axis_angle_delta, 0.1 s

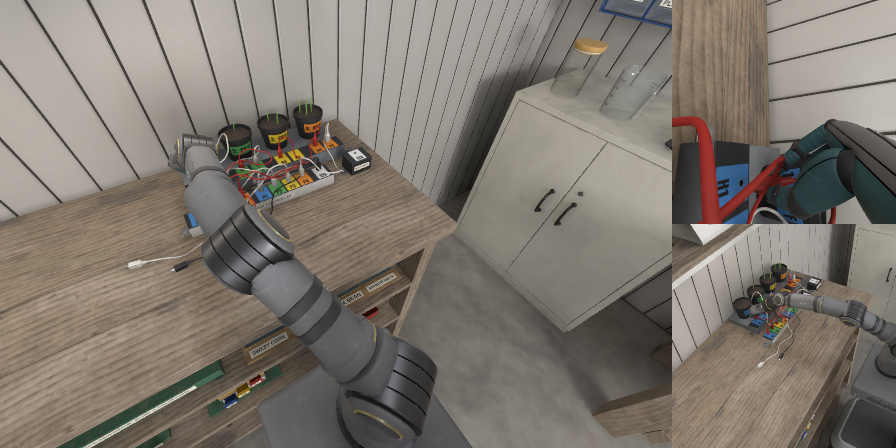R 713 124 80, 43 -31 -85, 75 64 15, 0, tips 9 31 103, 17 48 105, 6 38 53. Base. Head -30 49. Camera 7 120 570, 57 -34 -75, -51 -86 0

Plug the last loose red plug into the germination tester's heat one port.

position: 0.1 -0.1 -0.7; rotation: 0.78 -0.62 -0.09 6.2; gripper: 0.1; thumb: 0.6 1.9 -0.7; index: -0.1 -1.8 -0.9; middle: 0.0 -0.1 0.1
base: 0.0 0.0 0.0
